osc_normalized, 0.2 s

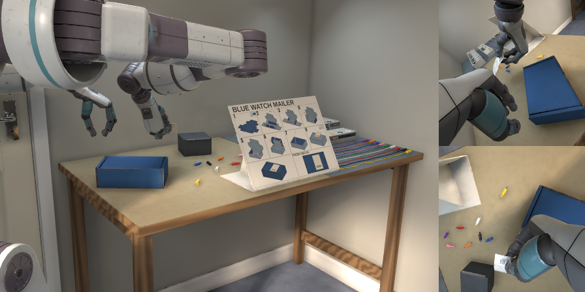R 754 -118 178, 92 -3 -39, -39 -16 -91, 0, tips 22 49 152, 30 66 154, 6 69 156. L 659 99 161, 0 0 -100, -54 84 0, 18, tips 22 -39 153, 30 -77 155, 6 -78 155. Base. Camera -807 -721 557, 93 24 -26, 25 -97 1

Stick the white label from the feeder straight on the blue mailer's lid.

[-0.275, 0.105, 0.009, -0.003, 0.010, -0.072, 1.00, 0.000, 0.000, 0.000, 0.000, 0.000, 0.000, 0.000, 0.000, 0.000, 0.000, 0.000, 0.000, 0.000, 0.000, 0.000, 0.70, 0.000, 0.000, 0.000, 0.000, 0.000, 0.000, 0.000, 0.000, 0.000, 0.000, 0.000, 0.000]
